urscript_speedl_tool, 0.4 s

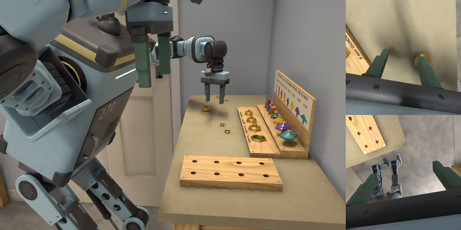R -35 95 501, 0 100 -1, -25 0 -97, 110. L 166 329 1103, 0 100 0, -77 0 64, 57. Base. Camera 396, -1 33 94, 100 4 0

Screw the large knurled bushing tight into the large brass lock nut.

speedl(in_tool([0.000, 0.000, 0.000, 0.00, 0.00, 0.00]), a=5) # right
rq_move(0) # right
speedl(in_tool([-0.058, 0.122, 0.023, 0.00, 0.00, -0.47]), a=5) # left
rq_move(123) # left
set_base([0.000, 0.000, 0.000])
